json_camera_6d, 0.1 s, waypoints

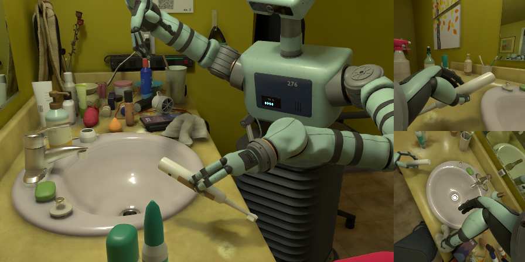R -92 -218 916, 62 66 43, -65 73 -19, 74, tips 13 -4 105, 18 82 105, 3 82 105. L 4 95 683, -83 51 23, 28 2 96, 21, tips 13 -24 105, 19 -58 104, 2 -57 104. Camera 428, 0 -93 -36
{"right": {"position": [-0.092, -0.218, 0.916], "rotation": [0.439, 0.165, -0.883, -0.652, 0.734, -0.187], "gripper": 0.074, "thumb": [0.013, -0.004, 0.105], "index": [0.018, 0.082, 0.105], "middle": [0.003, 0.082, 0.105]}, "left": {"position": [0.004, 0.095, 0.683], "rotation": [-0.481, -0.863, 0.154, 0.278, 0.016, 0.960], "gripper": 0.021, "thumb": [0.013, -0.024, 0.105], "index": [0.019, -0.058, 0.104], "middle": [0.002, -0.057, 0.104]}}

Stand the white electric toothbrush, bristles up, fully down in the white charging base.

{"right": {"position": [-0.085, -0.208, 0.903], "rotation": [0.340, 0.189, -0.921, -0.604, 0.795, -0.060], "gripper": 0.074, "thumb": [0.013, -0.004, 0.104], "index": [0.018, 0.082, 0.105], "middle": [0.003, 0.082, 0.105]}, "left": {"position": [0.005, 0.082, 0.689], "rotation": [-0.344, -0.910, 0.230, 0.322, 0.116, 0.940], "gripper": 0.006, "thumb": [0.014, -0.042, 0.100], "index": [0.018, -0.049, 0.102], "middle": [0.003, -0.049, 0.100]}}
